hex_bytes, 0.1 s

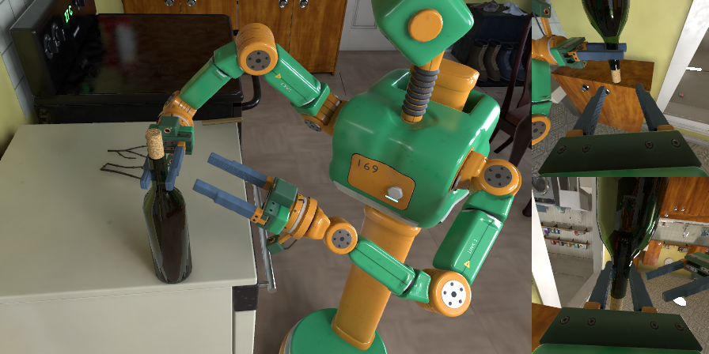R -153 459 515, -1 0 -100, 100 2 -1, 28. L -67 424 498, -92 -34 21, -23 1 -97, 56. Camera 717, 3 65 76, 100 -5 0

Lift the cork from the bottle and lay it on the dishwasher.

800800800800800800FFF8008008008008008004CC
